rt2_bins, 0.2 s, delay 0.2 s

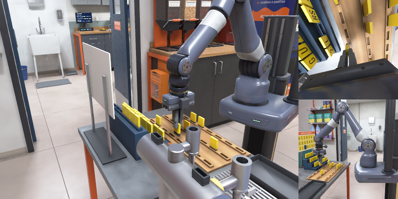R 500 -77 888, 0 0 -100, -97 26 0, 7. Base. Camera 1112 414 1281, -65 -68 -35, -72 69 -1

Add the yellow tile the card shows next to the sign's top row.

0 141 104 150 128 128 128 255 128 128 128
